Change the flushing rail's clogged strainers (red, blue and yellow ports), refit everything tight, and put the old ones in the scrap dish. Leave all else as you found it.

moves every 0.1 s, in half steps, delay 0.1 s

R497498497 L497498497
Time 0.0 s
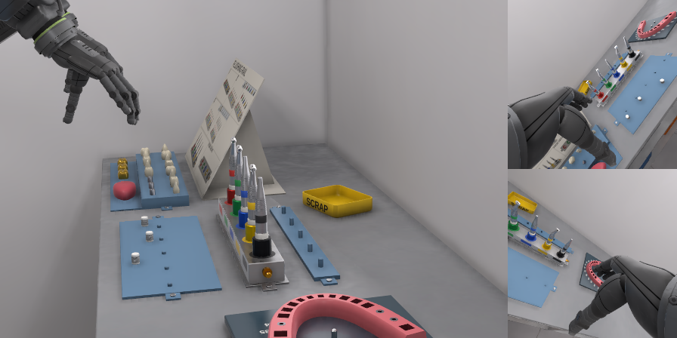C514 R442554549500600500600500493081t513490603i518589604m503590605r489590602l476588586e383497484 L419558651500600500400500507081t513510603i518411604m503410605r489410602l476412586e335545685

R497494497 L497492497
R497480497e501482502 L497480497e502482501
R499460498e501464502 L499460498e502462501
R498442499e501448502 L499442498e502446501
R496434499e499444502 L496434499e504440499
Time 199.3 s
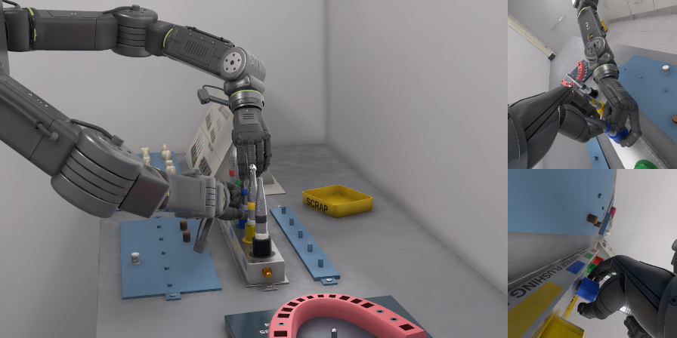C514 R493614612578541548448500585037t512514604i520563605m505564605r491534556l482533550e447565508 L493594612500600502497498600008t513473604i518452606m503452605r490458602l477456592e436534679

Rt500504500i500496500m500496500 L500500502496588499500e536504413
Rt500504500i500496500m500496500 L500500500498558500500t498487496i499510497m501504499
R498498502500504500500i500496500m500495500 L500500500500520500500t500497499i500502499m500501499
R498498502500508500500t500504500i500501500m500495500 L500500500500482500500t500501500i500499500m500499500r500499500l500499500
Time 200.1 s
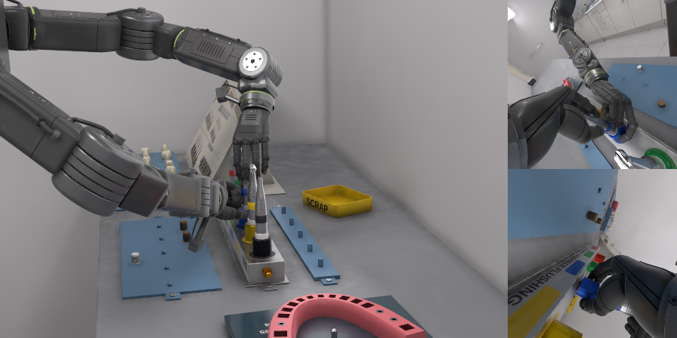C514 R494614612581541541455500589026t512521604i520559605m506558605r491534555l482533549e446565509 L493595612500600501514499599013t513475605i519449606m503450605r490456602l477454592e439535672

R496498501500530500500t502520494i499488497m499489496l501500498 L496496499498380500500t500507500i499489498m500490500r500483500l500486500
R496498501500528500500r500500498l501500498 L494496497496390499500t500505500i499489498r500486500l500490500e490394508
R494498499498524498500m500491497r500500498 L494496497496402497500i500495500m500496500l500492500e503378470
R494498499498522498500r500500498l500500498 L494496499498410500500i500500501l500495500e505396460
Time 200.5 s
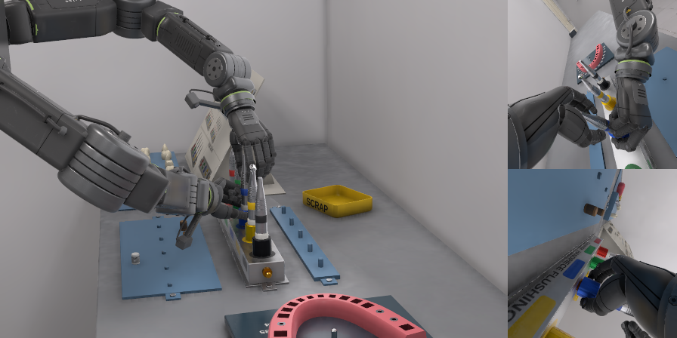C514 R494614612587541528470499595023t512522604i521558605m505556605r492533552l483533547e448565511 L493595612500600501450499587030t513481605i518438604m503440605r490441602l477442592e435523681

R496498499500520500500 L494496499498416500500i500503501e504452476
R496500499500520500500r500500498l500500498 L494498499498418500500
R496498501500524500500 L496498497498404498500
R496500501498528500500i498488497r500501498l500501498 L500496498498384498500e518536479
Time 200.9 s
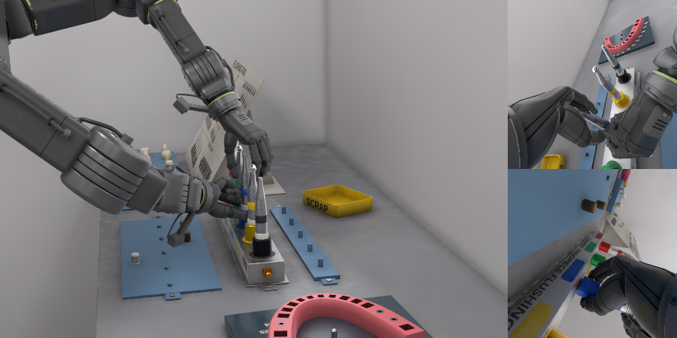C514 R494614612590541517481500598023t512522604i521559605m505557605r492533550l482533545e448566513 L492595612499600501416498555029t513482605i518440606m503440605r490440602l477438592e436512677

R496500501500532500500 L502496498499368496500
R496498501500532500500 L500496498501362496500e536518425
R496498501500534500500 L500496498500360498500e538508405
R496498501500534500500r500501499l500501499 L498498498502360498500t500498500i500503500m500502500r500502500l500501500e536486379
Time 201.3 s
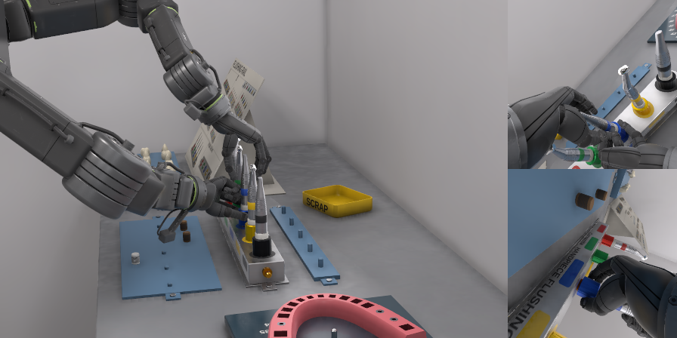C514 R494614612591541502498500600023t512522604i520559605m505556605r492534549l482534543e448569517 L493595612499600500401499486029t513482605i518440606m503440605r490440602l477438592e439517672

R496498501500534498500 L496498497502358500500t500494500i500506500m500505500r500506500l500504500e530472361
R496498501498534498500 L496496499502358498500i500506500e521468351
R496498501498532500500 L496494499502366498500t500495500i500506500m500505500r500506500l500504500e509468351
R496498501498530500500r500501499 L496494497502380500500t500495500i500506500m500505500r500506500l500505500e499478360
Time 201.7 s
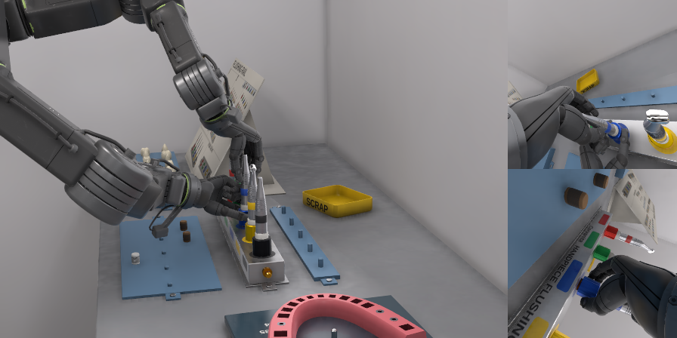C514 R494614612590541484517500598023t512522604i520559605m505557605r492535548l482535543e447573523 L493595612499600499440499420019t513477605i518446606m503444605r490445602l477441592e444513652

R496498501500524500500 L496494497502404500500t500501500i500506500m500505500r500506500l500505500e495490381
R496500501500518500500t502516495i499489497m500492497 L499494496500430500500t500501500i500506500m500505500r500506500l500506500e492496409
R496500501500508500500t501507499i499495499m500496499 L499496496500466500500i500502500m500505500r500506500l500506500
R496500499500500500500t500499500i500501500m500501500r500499501 L496498497500502500500i500501499m500505500r500506500l500506500e498498489
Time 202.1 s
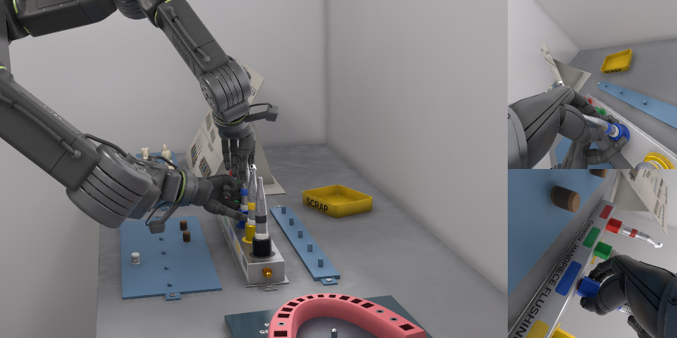C514 R494614612587541473530500595023t512522604i520559605m505557605r492536547l482535542e446575528 L493595612499600500488500401014t512477605i518451606m503450605r490452603l477447592e443510633

R496500499500490500500t500499500 L494500499500542500500m500506500l500506500e502494535
R496500497500482500500t500498500i500501500m500501500 L496500499500574500500t501492498i500508498m501502499r500504499l500507500e505498574
R498500498500474500500t500498500i500502500m500501500 L496498499498602500500t502485496i499511497m501502498e507506605
R496500497500470500500t500495500i500504500m500504500 L498498498498622500500t502478493i499515495m501503497e499500616
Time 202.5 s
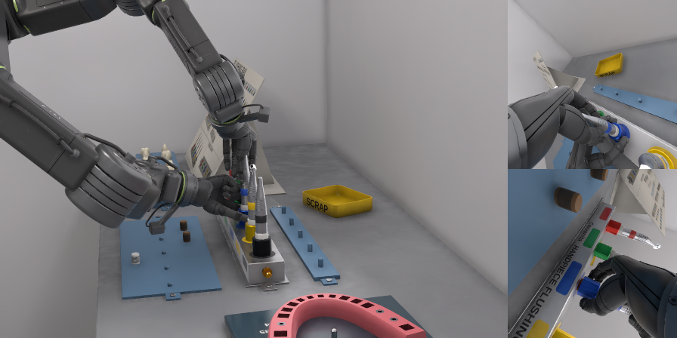C514 R494614611588541477525500597028t512520604i520561606m505559606r492535548l482535542e446575527 L493595612499600501465500406010t513475604i518450606m503454606r490458602l476455592e443508635

R496498497500466500500t500493500i500507500m500507499r500500503l500500502 L498498498498632500500i498515494m500504497e491504624
R498498498500466500500i500505500r500499503l501498503 L496498497498638500500t501480493i498517494m500506498r500501500l500501499e483522639
R501498496500466500500i500501500m500503500l500498505 L498498498498638500500e476538644
R498500498500466500500r500499505l500499503 L498498500498640500500i500518493
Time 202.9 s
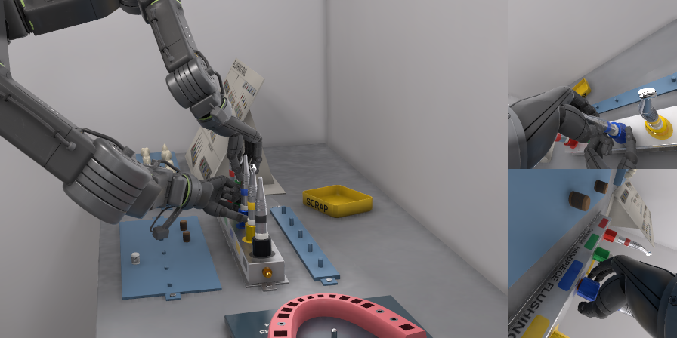C514 R494614612591541494507500600040t512514604i520567606m505566605r492534550l482534545e447572521 L493595612499600500411499454008t513472604i516449607m503454605r490459602l477458592e443509654

R498498498500466500500l500500502 L498498500498640498500t500482493i501519493m501505497
R499498496500466500500l501500501e507474471 L496500499500640500500e467508581
R499498494500470500500l500500501 L494500499500624500500
R499498496500474500500l500500501 L496500499498604500500
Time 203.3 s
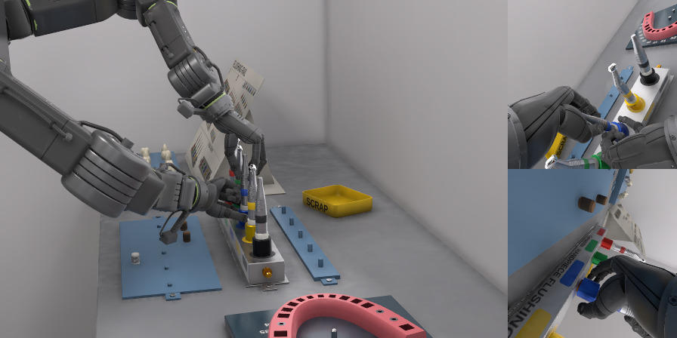C514 R494614612590541511488500599040t512513604i520566606m505566606r492533555l482533548e448568516 L493595612499600501405499530008t513472604i519450607m503454605r490460602l477458591e438513673

R497498495500478500500r500500501l500500501 L496498499498588500500e495490505
R496498497502480500500l500500501 L498498500498580498500e494534523
R498498498502480500500l500500501 L498498498498584498500e492600541
R500498498500478500500l500500501 L498498500498592500500
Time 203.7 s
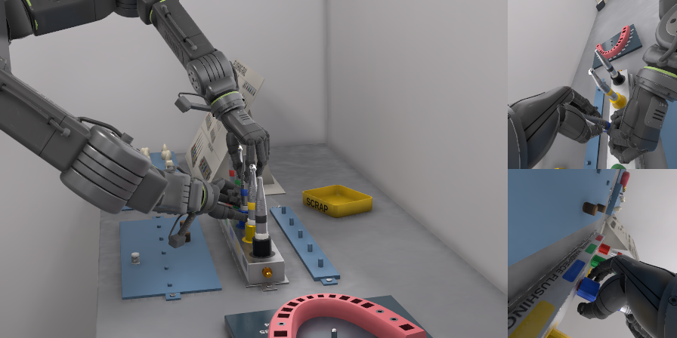C514 R493614612588541523475500597040t512513604i520566606m505566606r492533556l482533549e448565512 L493595612500600501432499573008t511473604i519451607m503453605r490460602l477458591e436512677

R500498500500474498500 L497498504498604502500
R500498498500472498500 L497498504498620502500
R499498496500470500500t501505500i500494500m500495500 L498498502498626500500
R499498496500470500500 L496498501496624499500
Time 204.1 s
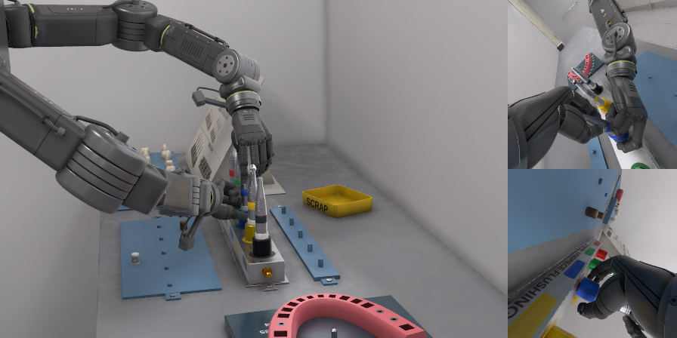C514 R494614612584540535462500592040t512513604i520566606m505565606r492533556l482533549e447565510 L493595612500600501483499599008t512473604i519451607m503454605r490460602l477458591e435531681

R498500498500474500500i500494500m500494500 L496498501498606500500e539530408
R498500500500480500500t500504500i500494500m500494500 L496498501498582500500e534504417
R498500500500488500500t500504500i500499500m500494500 L498496502500556500500t503483494i498515494m501503499
Rt500504500m500494499 Lt502487496i498514495
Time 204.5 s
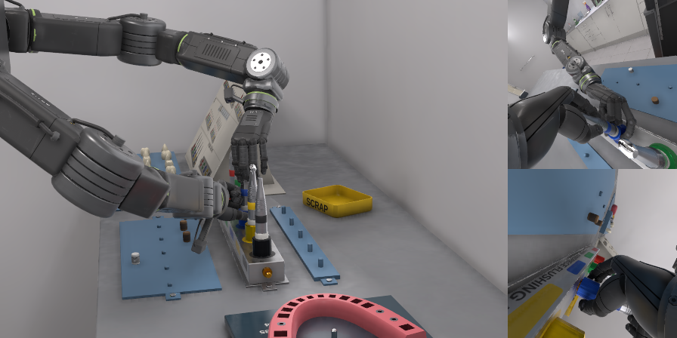C514 R494614612579541547449500586028t513519604i520560606m505558606r492533556l482533550e446565509 L493595612500600499539501592008t512473604i519451607m503454605r490460602l477458591e440538669

Rt500504500m500500499
Ri499494499m500497499 L496498501502504498500t502486495i497515494
Rt501510497i499490498m500493497r500500498l501500499 Lt502484494i498516493
Rt501517495i498487497m500488496l501500498 Lt502482493i498517492m500504498
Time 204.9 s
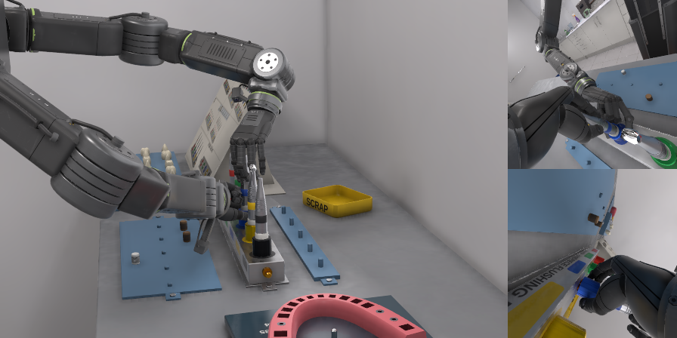C514 R494614612578541548448500585026t513521605i520560606m505558606r492533556l482533549e446566509 L493595612500600499548501588008t513473604i518451607m504454605r490460602l477458591e442537664

Rt502520493i499487496m500488495r500500497 L498498502500498500500t502484495i499514495m500503499
R496498499500502500500i498486497m499488496l500500498 L498498502500488500500t501494499i498505499m500501500
R494498499500506500500r500500498l500500498 L498498502500472500500t500501500i499500500m501500500
R494498499500512500500r500500498 L496498501502446498500t500502500i499499500m500499500r500498500l500498500e484488552
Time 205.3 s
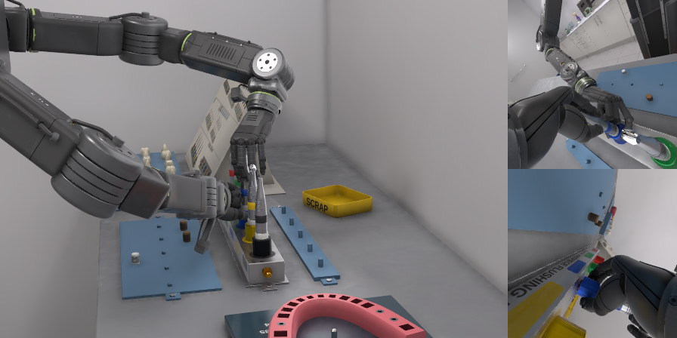C514 R494614612578541547448500586023t513522604i520558606m505556605r492533553l482533547e446566509 L493595612500600499545501589009t512473604i519450607m503453606r490460602l477458591e442537665

R494498501500518500500i499487496r500500498l501501498 L498500502502422498500t501502500i499499500m500498500r500497500l500497500
R496496501500526500500 L498500502502396500500t501503500i500498500m500498500r500496500l500497500e467462579
R494496501500530500500t502519494r500500498l500500498e513490517 L496498501500378500500t500505500i500495499m500494499r500493500l500495500
R494498501500530500500 L496496499498378500500t500509500i499486498m500488499r500485500l499485500
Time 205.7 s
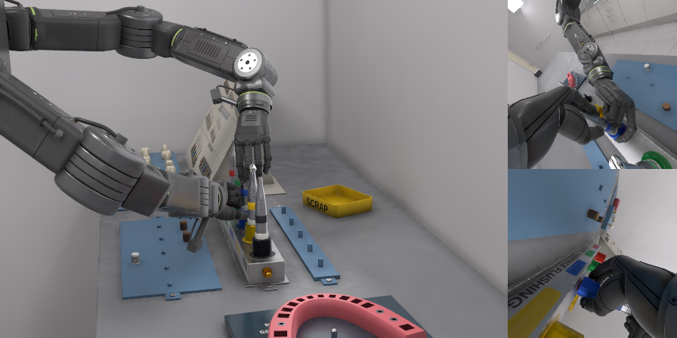C514 R494614612582541539457500590022t513522604i520558606m505555606r492533551l483534545e447565509 L493595612500600502503498600015t513476604i518447607m504450606r490456602l477455591e438534675

R494498501500528500500m500490496r500500498l500500498 L494496497496386497500t500506500i499489497m500490500r500487500l500485501
R494498499500526500500 L494496497496398497500t500502500i500495498m500494500r500490500
R494498499500524500500 L494496497496408497500i500502500r500494500l501494500e509384453
R494498499498522500500r499501499l500501500 L492498499498418500500e507426463
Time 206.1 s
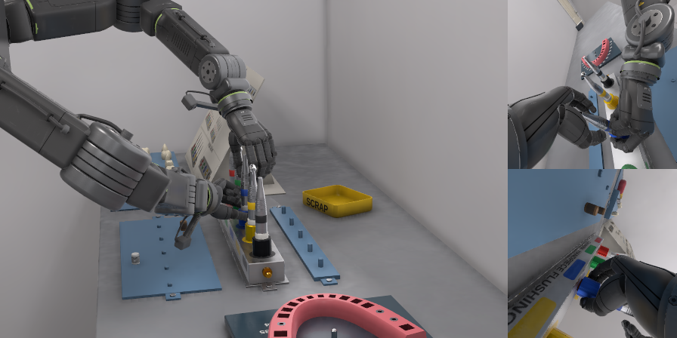C514 R494614612587541526472499596022t513522604i520558606m505555606r492533549l482534543e448564512 L493595612500600502443499582031t513482604i517437605m504440605r490442602l476440592e435520680

R494498499498520500500 L492498497498422502500e503478486
R494498499498520500500 L494498499498416500500
R494498501500524500500 L500496500498396498500i500501500
R494498501500530500500 L500496498499378496500e522534469
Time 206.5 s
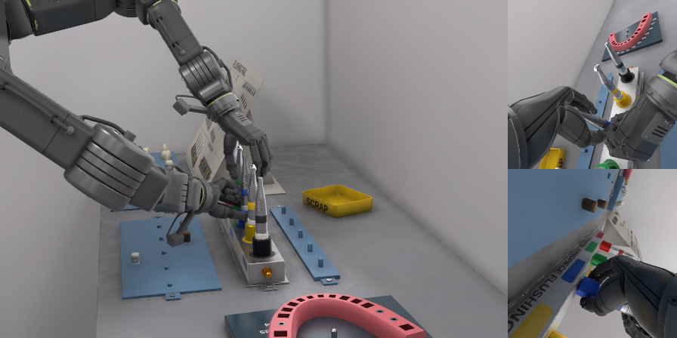C514 R494614612590541515483500599022t513522604i520558606m505555606r491534548l482534543e449565514 L492595612499600501412498548030t512482604i517439606m504440605r490439602l477438592e436512677

R494498501500532500500 L501496496501366496500
R494498501500534498500 L501496496501360496500e539512412
R494498501500534500500 L498496498500358498500e538500393
R494498501500536500500 L496498499502358500500t500495500i500505500m500504500r500504500l500504500e533474366
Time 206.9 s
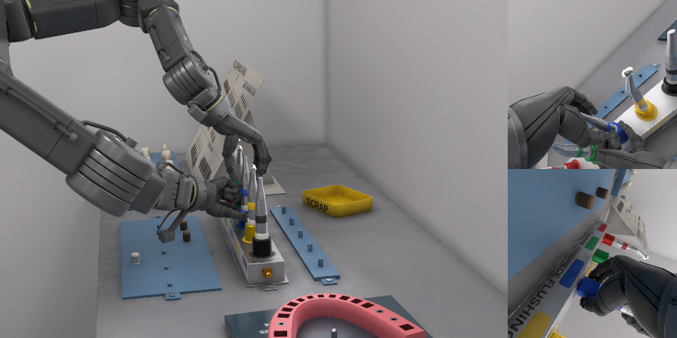C514 R494614612591541500500500600022t513522604i520558606m505555606r491534548l482535543e448568518 L493595612499600500403499477029t512482604i517440606m504440605r490439602l477438592e440516670

R494498501498536500500 L496498499502360500500i500506500m500505500l500505500e524470356
R494498501498534500500 L496496497502364500500t500495500i500506500m500505500r500504500l500505500e515472354
R494498501498532500500r500501499 L496496497502374498500t500496500i500506500m500505500r500504500l500505500e506482359
R494498501500526500500 L496494497502390500500t500496500i500506500m500505500r500504500l500505500e497488371
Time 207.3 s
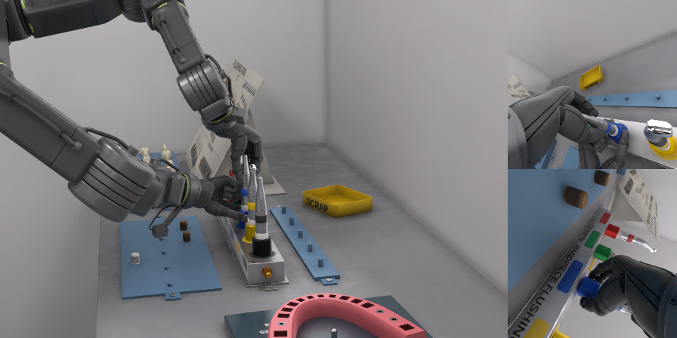C514 R494614612589541482520500598022t513522604i520558606m505555606r491534548l482535543e447572524 L493595612499600499447499415019t513477604i517446606m504445605r490443602l477443592e444512649

R494498501500520500500 L496494497502416500500t500501500i500506500m500505500r500504500l500505500e493494395
R494498501500514500500t501511497i499492498m500494497 L497494495500446500500i500506500m500505500r500504500l500505500
R494498499500504500500t500502500i500499500m500499500 L497496495500486498500i500502500m500505500r500504500l500505500
R494498499500496500500t500499500i500501500m500501500 L496498499500522500500i500501499m500505500r500504500l500505500e500496512
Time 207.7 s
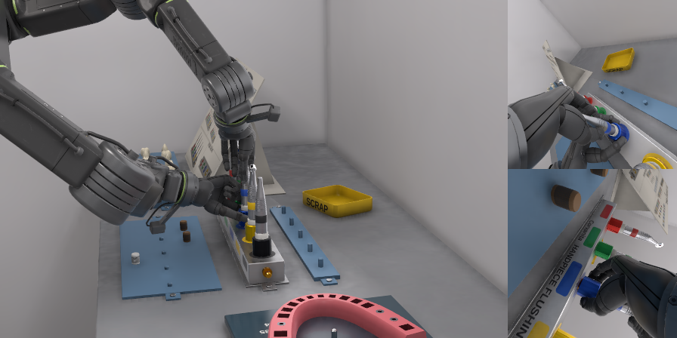C514 R494614612587541473530500595023t513522604i520559606m505555606r492535547l482535543e447574529 L493595612499600500489500401014t512477605i518450607m504451605r490448602l476449592e443510632

R494498499500486498500t500498500i500501500m500501500 L496500499500560500500t501497499i500506498m500501499r500506500l500507500e503494549
R496498497500478498500t500498500i500501500m500501500 L496500499500588500500t501488497i500510497m500502498r500508500e506502589
R496498497498472500500t500498500i500502500m500502500 L498498498498612500500t502481494i499514495m500503497e504506613
R496498497500468500500t500493500i500506499m500509499r500499502l500500501 L498498498498628500500t502480493i499515494m500504498
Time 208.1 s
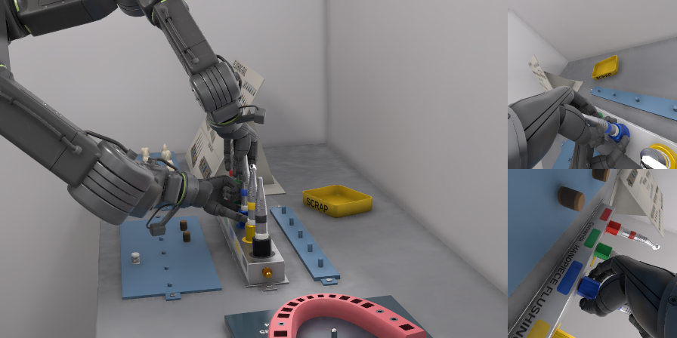C514 R494614612589541479523499597028t513520604i521561606m505558606r492535547l482535543e447574527 L493595612499600501458500409010t513474604i518451606m503453605r490456602l476456592e443509637

R496500497500468500500i499507499m500510498r500499503l501498502 L496498497498636500500i499516494r500502500e488514632
R496500497500466500500i499504500m500507499r500499506l500499504 L496498497498640500500t501482494i499516494e480536645
R498498498500466500500i499500500m500502500l500499503 L496498499498638500500m501505498
R498498498500466500500m500499500 L498498500498638500500
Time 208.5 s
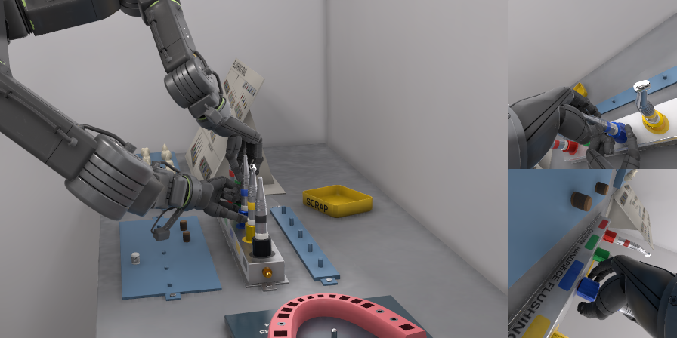C514 R494614612591541496505500600041t512514604i520567605m505567605r492534552l482533546e448570521 L493595612499600500407499463008t513472604i520451606m503452605r490459602l476457592e442510658

R499498496500466500500i500499500r500500502l500500501 L496498499498640500500
R499498494500468500500r500500502l500500501 L496498499500634500500e469502568
R499498494500472500500l500500501 L496498499498616500500
R499498496500476500500l500500501 L496498499498596500500
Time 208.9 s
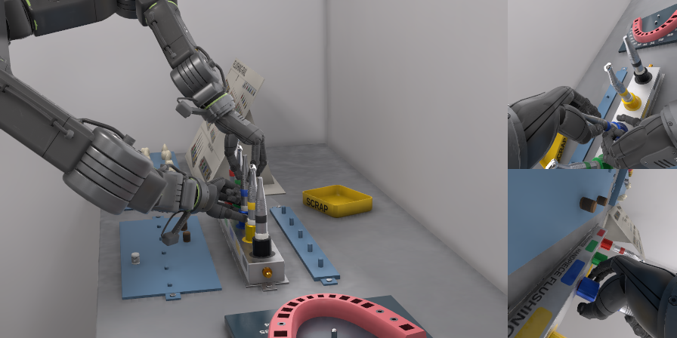C514 R494614612590541513486500599041t512513604i520566605m505566605r492534555l482533548e448567515 L493595612499600501408498538008t513472604i520451606m504452605r490459602l476457592e437512674

R498498498500480500500l500500501 L498498500498582498500e496508511
R496498497500480500500l500500501 L498498498498580498500e494568533
R498498498500478500500l501500501e499494492 L498498500498586498500e489624547
R498498498500476500500 L498498502498596500500
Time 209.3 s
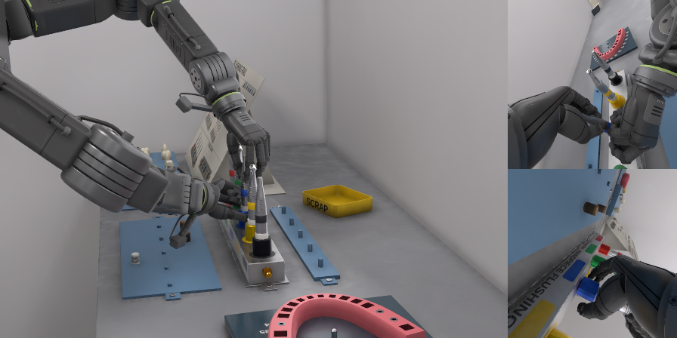C514 R493614612588541524474500597041t512513604i520566605m505566605r492534555l482533549e448565512 L493595612500600502436499577008t512473604i520452606m504453605r490459602l476457592e436513678

R500498498502472500500l501500501 L497498504498612502500
R498498498502470500500t500502500i500498500m500498500l500500501 L498498502498624502500
R499500496500470500500t500505500i500495500m500495500 L496498499498626500500
R500500498500472500500 L496498499496618499500e539538408
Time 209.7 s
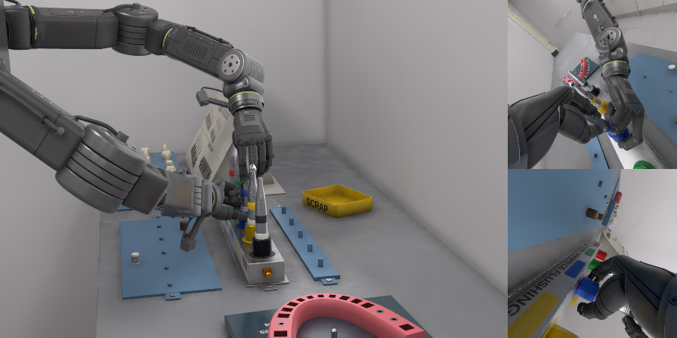C514 R493614612583541537459500591039t513514604i520565605m505565605r492534555l482533550e447564510 L493595612500600501492499600008t513473604i520452606m504453605r490459602l476457592e436533680

R500500500500478500500t500504500i500495500m501496500 L496498501498594500500t503482493i497516493
R498498500500484500500t500504500i500495500m501496500 L496498501500568500500t502486495i497514495m500504498e530494426
R498498500500494500500i500495500m500496500 L496498501500530500500t501495498i498505498m500502499
R496498499500502500500t500503500i500500499m500495500 L498498502502494500500t500501500i500499500m500499500
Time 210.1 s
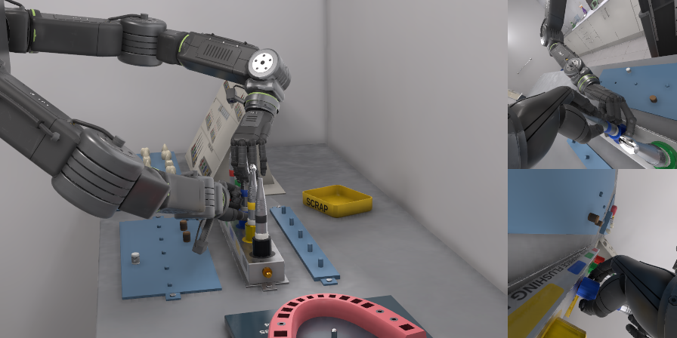C514 R494614612578541547449500586029t513519604i520560606m506560605r492534555l482533550e446565509 L493595612500600499542501591008t513473604i520451607m504453605r490459602l476457592e441538667

R496498501500512500500t500501500i500500499m500498500 L498498502502454500500i501499500m500498500r500498500l500498500
R496498501500518500500t500506499i500494499m500498499l500500499 L498498502502424498500t500501500i501498500m500497500r500497500l500497500e476480565
R497498504500526500500t501514497i499489499m500494498r500500498l500500498e514486513 L498498502500396498500t500502500i500498500m500497500r500496500l500496500
R497498504500530500500t502520494i499487497m499491496l501500498 L498498502500378498500t500505500i500495499m500495500r500494500l500495500
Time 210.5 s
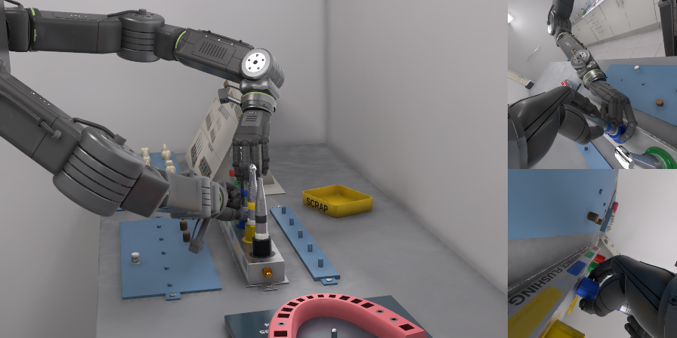C514 R494614612581541542454500589027t513520604i520560605m506558605r492534555l482533550e447565509 L493595612500600501519499598013t513475604i521449607m504450605r490457602l476455592e440536671

R497498504500530500500r500500497l501500498 L496498499498378500500t500509500i500488498m500490500r500486500l500488500e472422552
R498498502500528500500t502521494i499487497m499491497l501500498 L496498497496388499500t500506500i497488497l500485500
R496498499500524500500r500500498 L496496497496398497500t500503500i497493499r500490500
R496498499498522500500i498488497r500500498l500500498 L494496499498410500500i498500500r500494500e506382454
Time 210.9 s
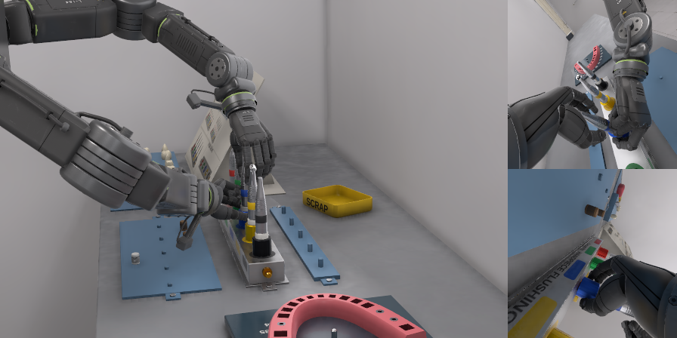C514 R494614612587541528469499595024t512521604i521558605m505556604r492533552l483533547e448563511 L493595612500600502454499589030t513482604i519438604m504441605r490444602l476441592e435524681

R496498499498520500500r500500498 L492496499498418500500e505426464
R496498499498518500500 L492498499498424502500e502486490
R498498500500520498500r500500498l500500498 L496498497498418500500i500501500e503524505
R498498502500524498500 L500496500498400498500
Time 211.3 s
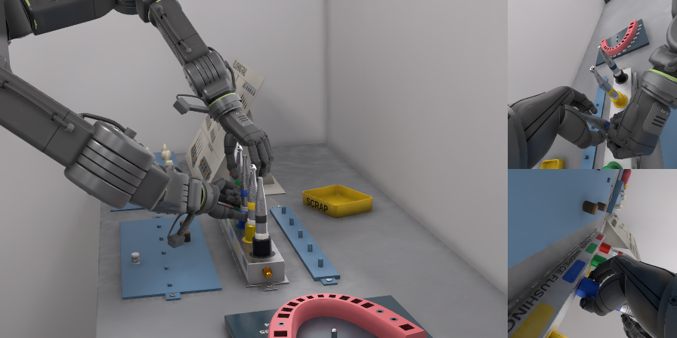C514 R494614612589541518480500598024t512521604i520559606m505557605r492533550l482533545e449564514 L492595612499600501419498559030t513482604i518439605m504440605r490440602l476438592e436510676

R496498501500530498500 L502496498499380496500e522536471
R496498501500532500500 L502496498501366496500
R498498502500534500500r500501499l500501499 L500496498501360496500e538514413
R498498500500534500500 L498498498500360498500e539512397
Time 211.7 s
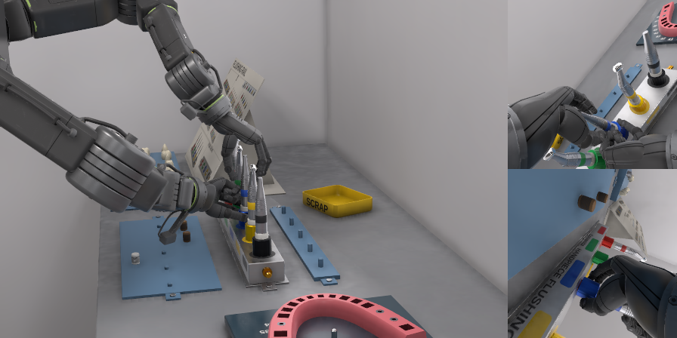C514 R494614612591541504496500600024t512521604i520558606m505556605r492533549l482533544e449567517 L493595612499600500400499498030t513482604i518439605m504440605r490439602l476438592e438516673

R498498502500534500500 L496498497502360498500t500497500i500503500m500503500r500504500l501504500e535492376
R498498502500534500500 L496500497502360500500t500496500i500504500m500504500r500505500l500505500e526474356
R498498502500534500500r500501499l500501499 L496498497502362500500m500504500r500505500l500505500e518470349
R498498502500530500500 L496496497502372500500t500496500i500504500m500504500r500505500l500505500e505470352
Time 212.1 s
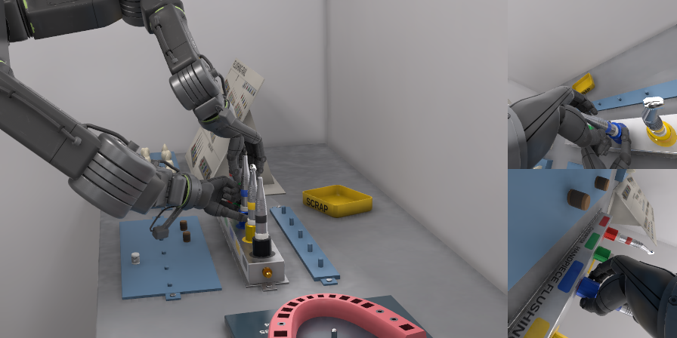C514 R494614612590541487515500599024t512521604i520558606m505556605r492534548l482534543e448570523 L493596612499600500431499428024t513479604i518442605m504443605r490443602l477442592e444515656

R498498502500526500500 L496494497502388500500m500504500r500505500l500505500e496480367
R498498500500520500500 L496494497502414500500t499497500i500503500m500504500r500505500l500505500e493492393
R496498499500514500500r499501500 L499494496500440498500t499497500i500504500m500504500r500505500l500505500e492498421
Rt502518495i499488497m500492498 L499496496500466498500t500496500m500505500r500505500l500505500
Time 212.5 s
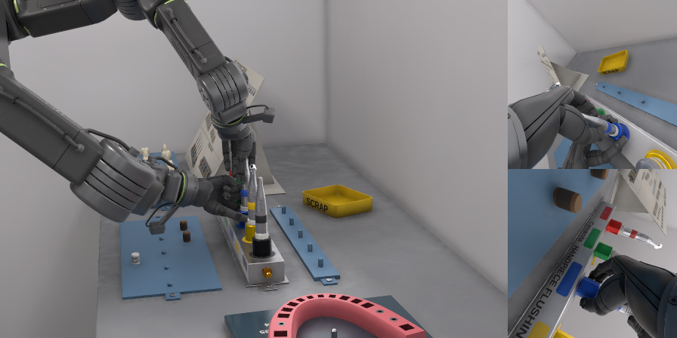C514 R494614612587541474529500596024t512521604i520559606m505557605r492535547l482535542e447573529 L493595612499600500484500401017t513476604i518446605m504447605r490449602l476448592e444510634

R496498499498504498500t502519494i499487497m500491497 L498496498t500496500i500504500r500505500l500506500
Lt500501500i500504500m500505500r500505500l500506500
Ri498486496 Li500504500m500499500r500505500
R498498500500500500500 Lt501494498i500501499m500501499r500501500l501500500
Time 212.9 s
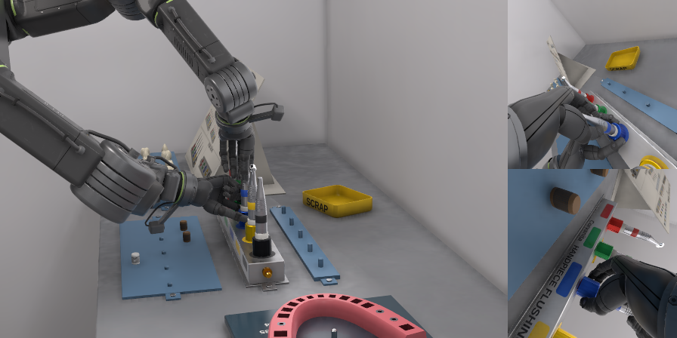C514 R494614612587541471532500595024t513522604i520559606m505557605r491536547l482535542e447574530 L493595612500600500494500400012t512475605i518449605m503451606r490455602l476454592e443510629

Lt502485496i499505498m500503498r500499500
Lt502481494i499507497m500505498
Lt501486496l500499500
R496498499500498500500t501513496i499491498m500494498 L496498501500504500500
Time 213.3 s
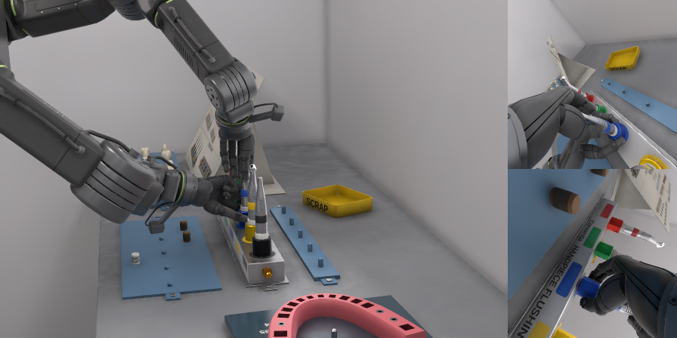C514 R494614612587541471532500595024t513522604i519559606m505557605r491536547l482535542e447574530 L493595612500600500494500400009t512472604i518449605m503451605r490455602l477454592e443510629

R496498499500496500500t500503500i500498500m500498500 L496500501500516500500t502488496
R496500497500492500500t500499500i500501500m500501500 L496500501500534500500e503494529
R496500497500484500500t500499500i500501500m500501500 L496500501500560500500e507498560
R498500498500478500500t500498500i500501500m500502500 L498500502500586500500t501486495i500509497e508502591
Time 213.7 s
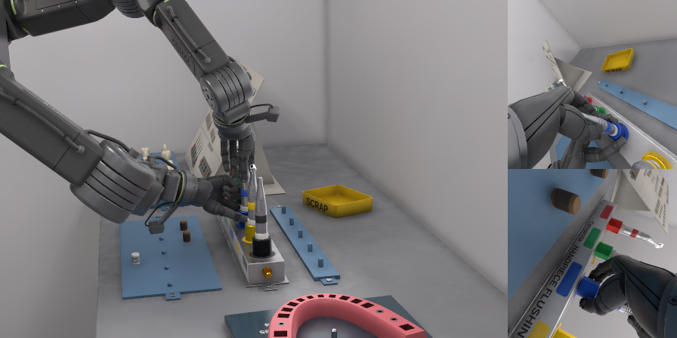C514 R494614612587541473530500596027t512520605i520561606m505559606r491536547l482535542e447574529 L493595612500600500483500401009t513472604i517449605m503451605r490455602l477453592e443509630

R498500498500472500500t500497500i500501500m500502500 L498500502500610500500t500484494i500510496m501505498e503506614
R498498498500468500500t500493500i500506499m500506499r500500501l500500501 L498500502498626500500t499482493i500511496
R496498499500466500500i500506499m500507499r500499504l500499503 L498500500498636500500t498482493i499511496e488510632
R498498498500466500500i500504500m500505500r500499503l501498505 L498500500498640500500e482536645
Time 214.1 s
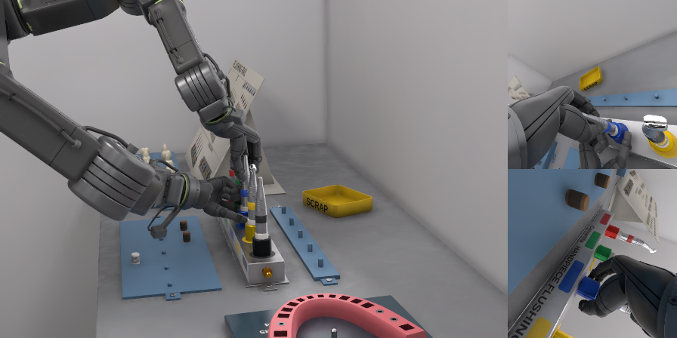C514 R494614612590541487514500599036t512516605i520565606m505563605r491536548l481535543e448571524 L493595612500600501430500428008t515472604i518450605m504452605r490455602l477453592e444509646

R498500498500466500500i500499500m500502500r500499505l500499503 L498500500500642500500m500506497
R500500498500466500500i500498500r500500503 L498500502498640500500
R498498498500466500500m500499500r500501503l501499502e507474471 L498500502498640500500
R499500496500466500500r500500502l501499503 L498500502498636500500e468512577
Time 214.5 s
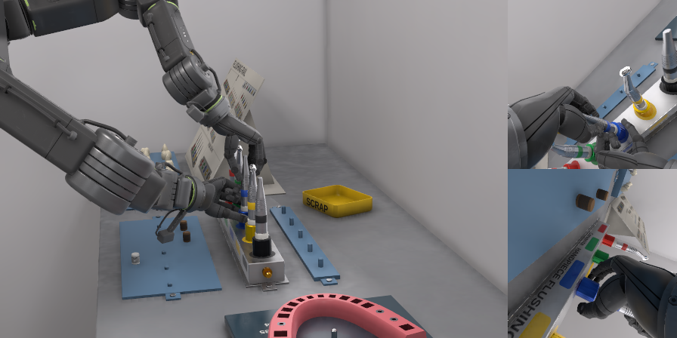C514 R494614612591541504495500600041t512513604i520566605m505566605r491535553l481534546e449568518 L493595612499600501400499498008t514471604i517450605m503451605r490455602l477453592e440512667

R499498496500470500500 L498500502498622500500e475514556
R499498496500474500500 L498500502498606498500t498483493
R498498498500478500500r500499501l500500501 L500500500498594498500e491532527
R498498498500478500500 L500500500498592498500e492582535
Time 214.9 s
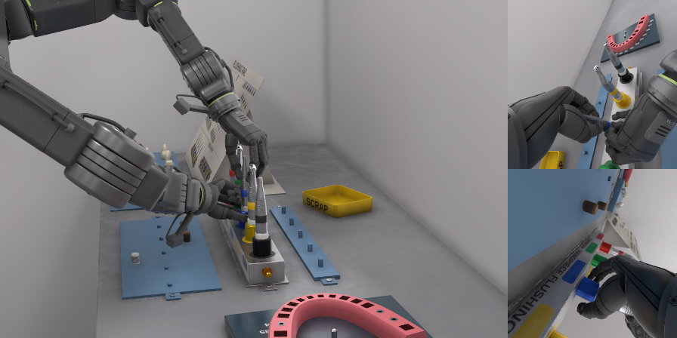C514 R494614612589541519479500598040t512513604i520566605m505566605r491534554l482533549e449564514 L493595612499600501421498561008t514471604i517449605m503451605r490455602l477453592e436513677

R500498498502478500500 L500498500498596498500
R500498498500476500500 L500498502496604499500
R500500498500472500500 L500500502496616501500t497482493
R501500496500470500500t500504500i500496500m500496500 L498500500496626501500
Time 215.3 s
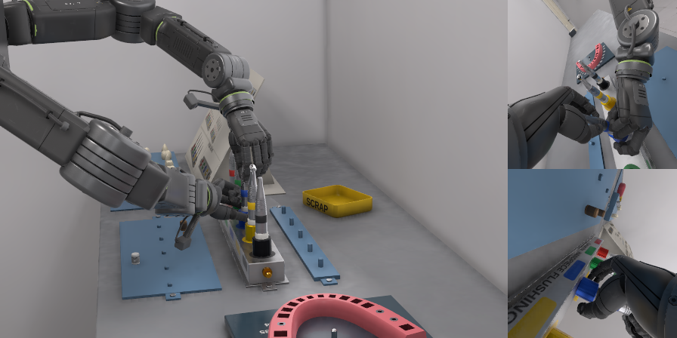C514 R493614612586541530467500594040t512513604i520566605m505566605r491534555l482533550e449563511 L493595612500600502463498593008t514472604i517450605m503452605r490455602l477453592e435526682

R501500496500470500500t500505500i500495500m500495500 L498498500496624501500
R501500496500474500500t500505500i500495500m500495500 L498498500496612501500e540534406
R500498498500478500500t500504500i500495500m500495500 L498498500498586502500e534508415
R498498500t500504500i500495500m500495500 L496498497498558500500t498489496i500507497m500504498
